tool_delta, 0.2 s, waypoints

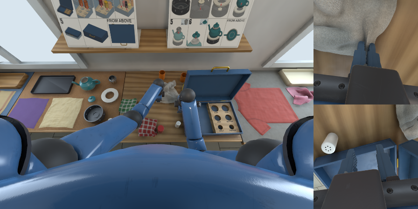R 155 709 331, 0 99 14, 0 -14 99, 38. L 13 835 467, 0 100 1, 0 1 -100, 7. Base. Head 0 63. Camera 851, 0 89 45, 100 0 0

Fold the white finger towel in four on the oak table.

R500501500 L499501503500500500501 B500500500
